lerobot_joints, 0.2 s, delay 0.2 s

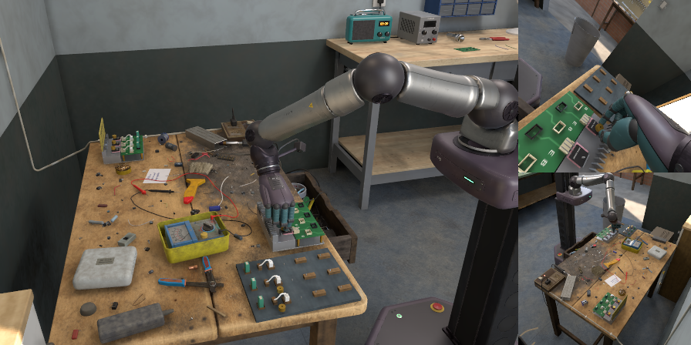R joints -7 73 -47 73 -104 -89 28, 559 -64 60, 0 0 -100, -12 99 0, 0, tips 10 37 123, 19 58 125, 7 44 73, -10 41 66, -21 40 59. Torso joints 692. Base. Camera 860 867 714, -22 -86 -46, -97 25 -1
{"j1.pos": -7.5, "j2.pos": 73.2, "j3.pos": -46.6, "j4.pos": 73.3, "j5.pos": -103.7, "j6.pos": -89.0, "j7.pos": 28.4, "grip.pos": 0, "thumb_x.pos": 10.2, "thumb_y.pos": 37.2, "thumb_z.pos": 123.3, "index_x.pos": 18.7, "index_y.pos": 57.9, "index_z.pos": 124.9, "middle_x.pos": 6.8, "middle_y.pos": 44.4, "middle_z.pos": 73.3, "ring_x.pos": -9.6, "ring_y.pos": 40.8, "ring_z.pos": 65.9, "little_x.pos": -21.2, "little_y.pos": 39.9, "little_z.pos": 59.2, "t1.pos": 692.0, "forward.pos": 0.0, "left.pos": 0.0, "turn_left.pos": 0.0}

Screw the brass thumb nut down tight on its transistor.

{"j1.pos": -7.5, "j2.pos": 73.1, "j3.pos": -46.7, "j4.pos": 73.5, "j5.pos": -103.8, "j6.pos": -89.0, "j7.pos": 28.3, "grip.pos": 4, "thumb_x.pos": 16.6, "thumb_y.pos": 32.0, "thumb_z.pos": 123.3, "index_x.pos": 15.4, "index_y.pos": 62.5, "index_z.pos": 124.8, "middle_x.pos": 6.8, "middle_y.pos": 44.3, "middle_z.pos": 73.3, "ring_x.pos": -9.7, "ring_y.pos": 40.8, "ring_z.pos": 65.6, "little_x.pos": -20.8, "little_y.pos": 39.9, "little_z.pos": 58.8, "t1.pos": 692.0, "forward.pos": 0.0, "left.pos": 0.0, "turn_left.pos": 0.0}
